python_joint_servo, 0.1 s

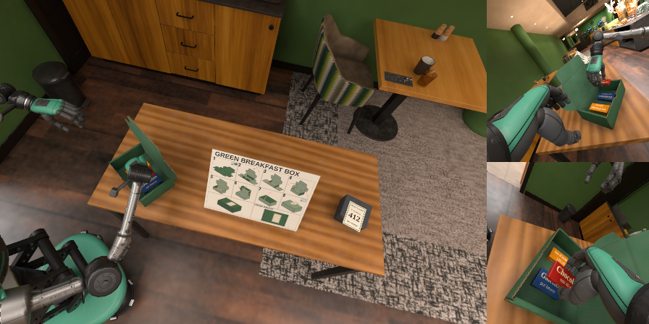R joints 73 22 -41 76 78 -86 -52, 602 -55 123, 13 1 -99, 2 100 1, 36, tips 14 21 125, 20 72 125, 4 72 125, -13 67 122, -28 68 110. L joints 38 68 -6 115 101 -58 -12, 520 229 241, 22 -38 -90, -68 59 -42, 60, tips 15 -9 125, 21 -84 126, 4 -84 125, -12 -84 122, -27 -87 109. Torso joints 181. Base. Camera 542 -604 1065, 39 29 -87, 71 -69 9
right.servo_j([1.273, 0.382, -0.721, 1.331, 1.360, -1.506, -0.915])
right.gripper.move(0.036)
right.move_thumb(0.014, 0.021, 0.125)
right.move_index(0.020, 0.072, 0.125)
right.move_middle(0.004, 0.072, 0.125)
right.move_ring(-0.013, 0.067, 0.122)
right.move_little(-0.028, 0.068, 0.110)
left.servo_j([0.660, 1.192, -0.105, 2.005, 1.758, -1.010, -0.218])
left.gripper.move(0.060)
left.move_thumb(0.015, -0.009, 0.125)
left.move_index(0.021, -0.084, 0.126)
left.move_middle(0.004, -0.084, 0.125)
left.move_ring(-0.012, -0.084, 0.122)
left.move_little(-0.027, -0.087, 0.109)
torso.move(0.181)
base.move(0.000, 0.000, 0.000)

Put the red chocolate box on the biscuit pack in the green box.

right.servo_j([1.246, 0.352, -0.752, 1.260, 1.328, -1.460, -1.000])
right.gripper.move(0.021)
right.move_thumb(0.014, 0.032, 0.123)
right.move_index(0.021, 0.067, 0.124)
right.move_middle(0.004, 0.067, 0.124)
left.servo_j([0.659, 1.192, -0.105, 2.006, 1.758, -1.009, -0.217])
left.move_thumb(0.015, -0.010, 0.125)
left.move_index(0.021, -0.085, 0.126)
left.move_middle(0.004, -0.085, 0.125)
left.move_ring(-0.012, -0.085, 0.122)
